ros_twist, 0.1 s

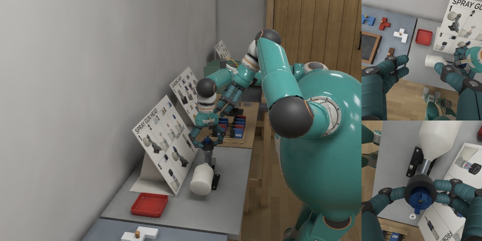R 396 142 159, 1 0 -100, 86 51 1, 39, tips 0 -31 131, 12 25 129, -12 25 130. L 299 313 387, 55 15 -82, 27 -96 1, 43, tips 0 31 145, 12 -30 147, -12 -30 147. Base. Camera 51 1270 739, 34 -86 -37, -94 -35 -5

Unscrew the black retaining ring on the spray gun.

right_twist: {linear: {x: -0.003, y: 0.003, z: 0.001}, angular: {x: -0.04, y: -0.01, z: 2.02}}
right_gripper: {position: 0.024}
right_thumb: {thumb_x: 0.000, thumb_y: 0.000, thumb_z: 0.000}
right_index: {index_x: 0.000, index_y: 0.000, index_z: 0.000}
right_middle: {middle_x: 0.000, middle_y: 0.000, middle_z: 0.000}
left_twist: {linear: {x: 0.000, y: 0.000, z: 0.000}, angular: {x: 0.00, y: 0.00, z: 0.00}}
left_gripper: {position: 0.044}
left_thumb: {thumb_x: 0.000, thumb_y: 0.000, thumb_z: 0.000}
left_index: {index_x: 0.000, index_y: 0.000, index_z: 0.000}
left_middle: {middle_x: 0.000, middle_y: 0.000, middle_z: 0.000}
cmd_vel: {linear: {x: 0.000, y: 0.000}, angular: {z: 0.00}}
